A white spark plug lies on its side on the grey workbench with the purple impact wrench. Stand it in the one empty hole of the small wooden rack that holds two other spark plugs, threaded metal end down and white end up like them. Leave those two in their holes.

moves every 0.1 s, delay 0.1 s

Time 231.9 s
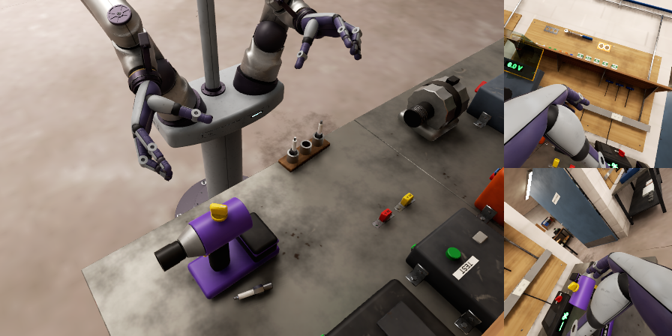C549 R474618372584526453447525419106t516488636i528615637m506616638r482616634 L545609433487528405419552527105t517512636i528385637m506384638r482384634

hold
Rm500498500
Rm500480500r501490502
Rm500458495r504459498
Rm500436476r506431479
Rm500442461r505432459
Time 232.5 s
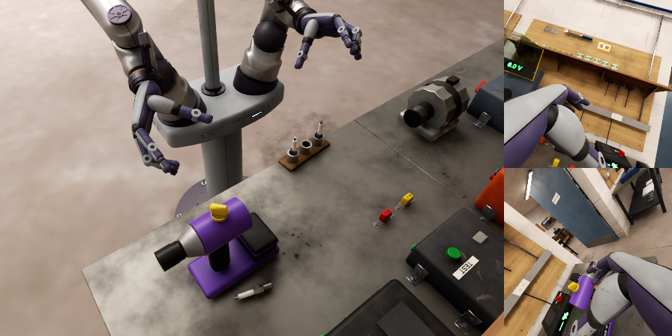C549 R474618372584526453447525419089t516488636i528615637m506572632r486574632 L545609433487528405419552527105t517512636i528385637m506384638r482384634

Rr503459464
Rr501483474
Rm500496494r500495488
Ri500499500r500497492
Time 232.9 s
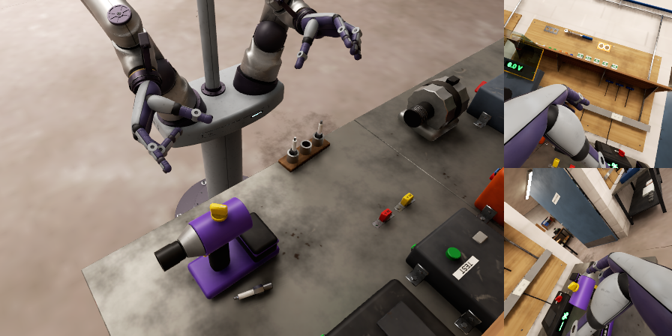C549 R474618372584526453447525419072t517488636i528615637m506537599r489532592 L545609433487528405419552527105t517512636i528385637m505384638r482384634

R504499500500500503500t500506501i499494501
R511498501500499507500t500511501i499488501
R519497500499498511500t500512501i499486501
R525497499498497515500t500512500i499489500
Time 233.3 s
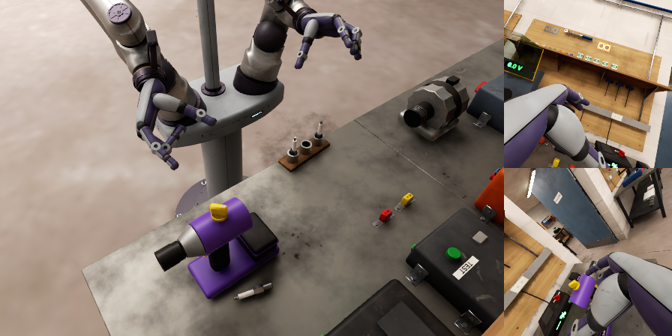C549 R478617372582534454446519418055t517498637i527603639m506536598r489531588 L545609433487528405419552527105t517512636i528385637m505384638r482384634

R528497498498497518500t500510498i499490496
R528497498499498520500t500510493i499490490
R528498497499498520500t500511484i499488481
R527500495499498519500t500513482i499488480
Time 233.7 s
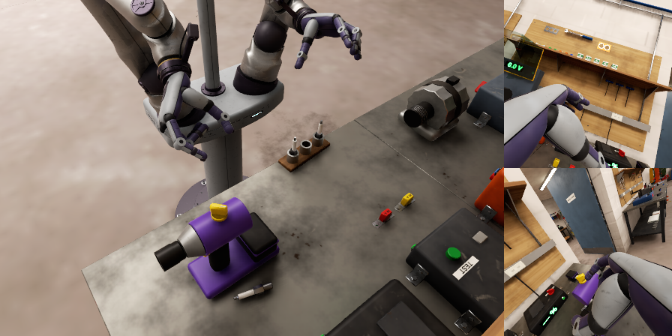C549 R490617371571555456446502416033t517513630i526589629m506536598r489531588 L545609433487528405419552527105t517512636i528385637m506384638r482384634

R527501493500498518500t500511485i499489485
R526502492500498518500t500510490i499490493
R525504491500499519500t500510495i499491498
R525505490500499519500t500504499i500499499
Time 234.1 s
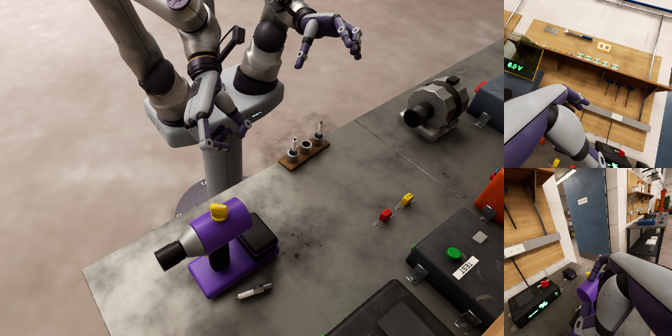C549 R502619368550575457450485415011t517528614i525574614m506536598r489531588 L545609433487528405419552527105t517512636i528385637m506384638r482384634

R524507488501499519500t501508497i500495497m500499496r500499496
R523509486501500519500t500501500i500499500m500500501r500500501
R523511484502500519500t500503499i499494499m500500499r500500499
R522512484503500518500t500498501i500500502m500501502r500501502
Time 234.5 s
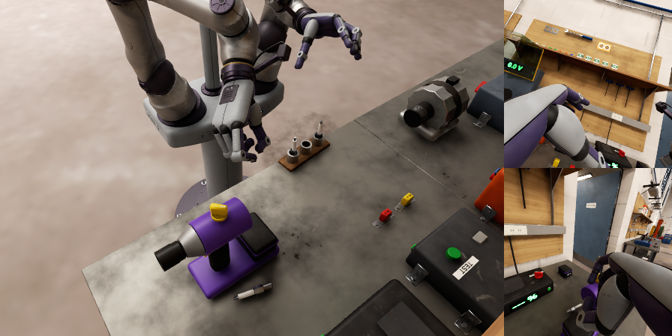C549 R510623363530586460456475414006t518531613i525572613m505536597r489530587 L545609433487528405419552527105t517512636i528385637m506384638r482384634

R520516482504500518500t500503499i500497499m500500499r500500499
R519520480505500518500t500499500i500502501m500501501r500500501
R517523478506500518500i500501501
R516527476507499518500
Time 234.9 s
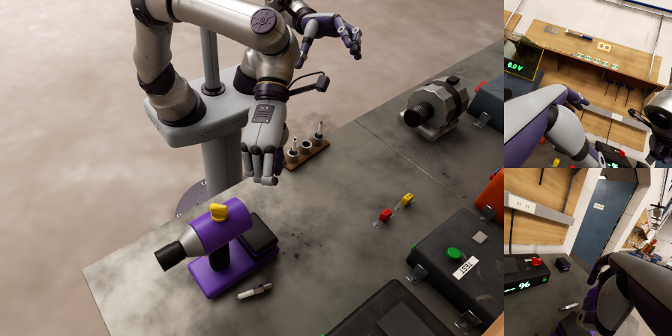C549 R517631354505594467464471411006t517531613i525571614m505537598r489530588 L545609433487528405419552527105t517512636i528385637m506384638r482384634

R512532476509499516500m500500501
R509537474511498515500
R504542475512497514500
R499546476513497513500
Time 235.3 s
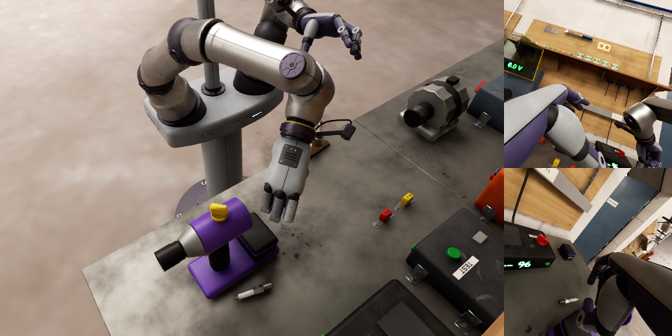C549 R520647344483597483473478406007t517531613i525572614m505537599r489530588 L545609433487528405419552527105t517512636i528385637m505384638r482384634

R496543479512497511500
R495536484510497508500
R495527490507497505500
R495520493504497503500
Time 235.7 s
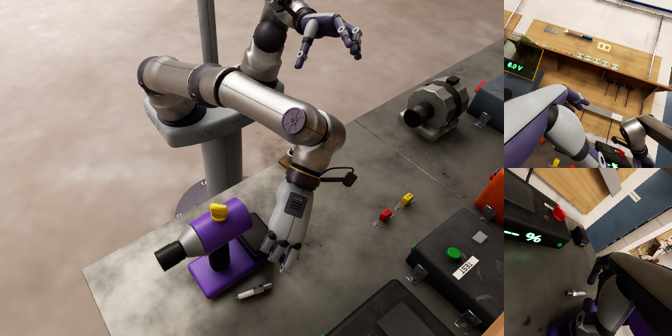C549 R517663338471596497479490403007t517531613i525572614m506537599r489530588 L545609433487528405419552527105t517512636i528385637m505384638r482384634

R497512496502498502500
R499505498501500501500
hold
hold
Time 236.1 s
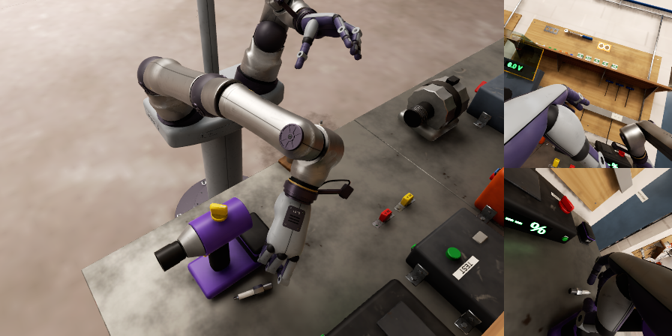C549 R516666337469595499480492402007t517531613i525572614m505537599r489530588 L545609433487528405419552527105t517512636i528385637m505384638r482384634

R499500499
R495502494
R490505489
R488512485
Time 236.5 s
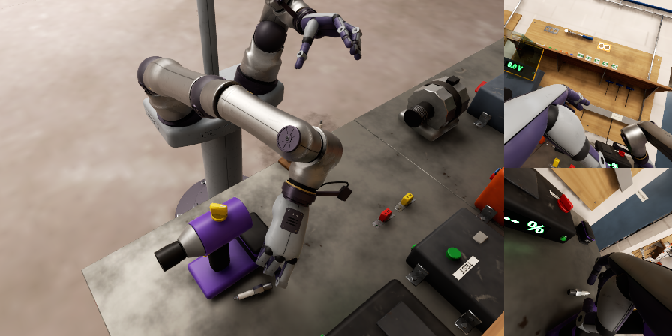C549 R514667334469595499480492402007t518531613i525572614m505537599r489530588 L545609433487528405419552527105t517512636i528385637m505384638r482384634

R489519485
R491527489
R496528495
R499525498
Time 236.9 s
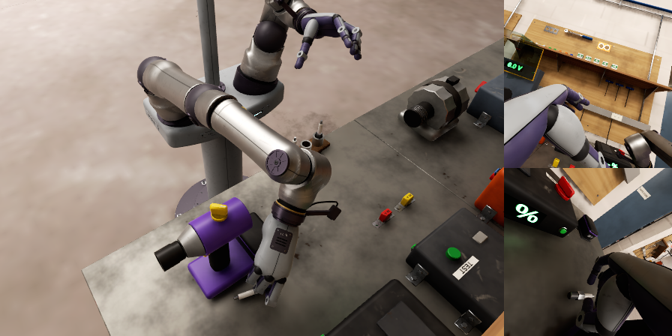C549 R511677330469595499480492402007t518531613i525572614m505537599r489530588 L545609433487528405419552527105t517512636i528385637m506384638r482384634

R500519500
R500514500
R500510500
R500508500
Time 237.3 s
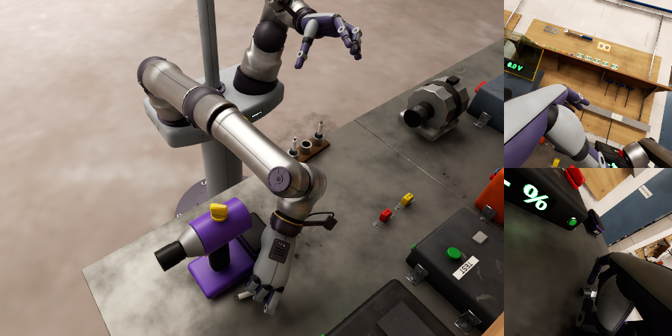C549 R511684330469595498480492402007t518531613i525572614m506537599r489530588 L545609433487528405419552527105t517512636i528385637m506384638r482384634

R500505500
hold
R500501500
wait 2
Rt500505500i500495500
hold
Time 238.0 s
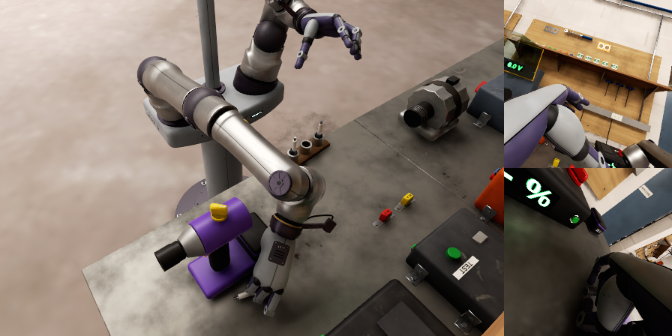C549 R511685330469595498480492402006t518531613i525571614m506537599r489530588 L545609433487528405419552527105t517512636i528385637m506384638r482384634

Ri500495500
Ri500495500
Rt500502500
Ri500496501
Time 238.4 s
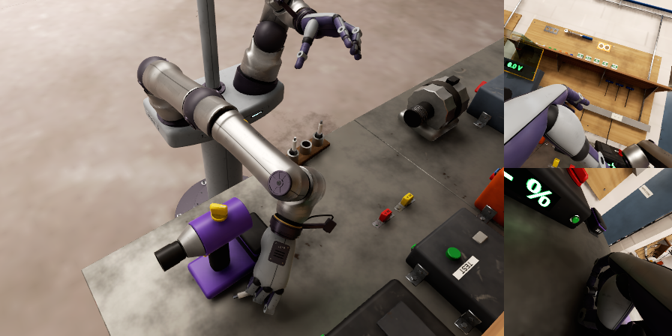C549 R511685330469595498480492402000t517536613i524564614m505537599r489530588 L545609433487528405419552527105t517512636i528385637m505384638r482384634

Rt500499499i500500499
Rt500500499i500499499m500498496r500499497
Rt500502498i500499498m500498495r500498495
Rt500503499i500497499m500498495
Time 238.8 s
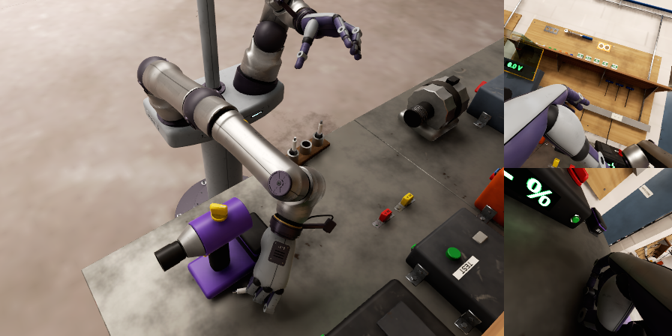C549 R511686330469595498480492402000t517536612i524563613m506535596r489529585 L545609433487528405419552527105t517512636i528385637m506384638r482384634

Rt500503499m500498495r500499495
Rt500501500m500498495r500499495
Ri500498500m500498495r500499495
Rt500499500m500499495r500500496
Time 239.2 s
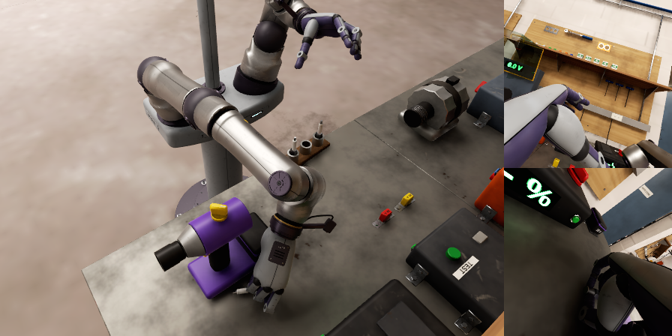C549 R511685330469595498480492402000t517537612i524562613m506533589r489528578 L545609433487528405419552527105t517512636i528385637m505384638r482384634

Rm500500497
R503500501m500501499
R507498504500499500500
R514497508t500501500m500500501r500500501
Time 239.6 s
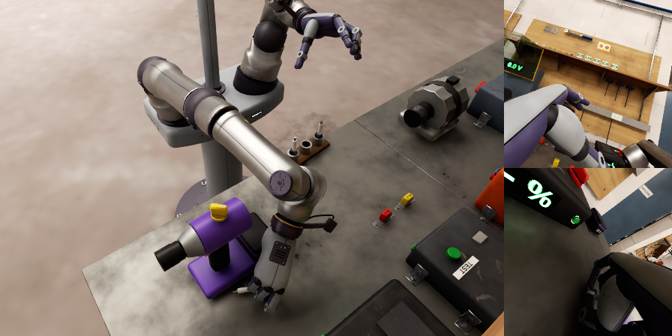C549 R512685331469595498481492402000t517536612i524562614m505533587r489528577 L545609433487528405419552527105t517512636i528385637m505384638r482384634

R519497511500498500500
R524498515
R526497518500499500500
R529499521500498500500
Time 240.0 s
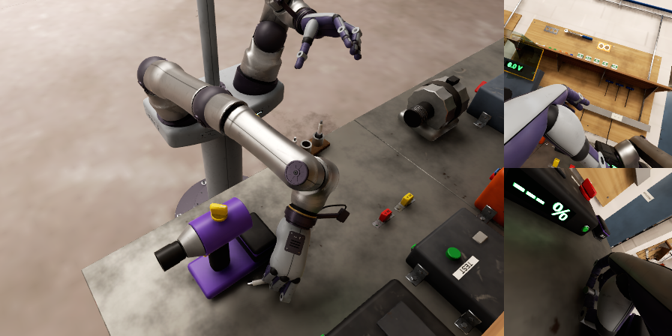C549 R522684337469595498483492402000t517537613i524562614m506533588r489528578 L545609433487528405419552527105t517512636i528385637m506384638r482384634

R527499521
R526499523500499500500
R526500525500499500500
R523500527500498500500
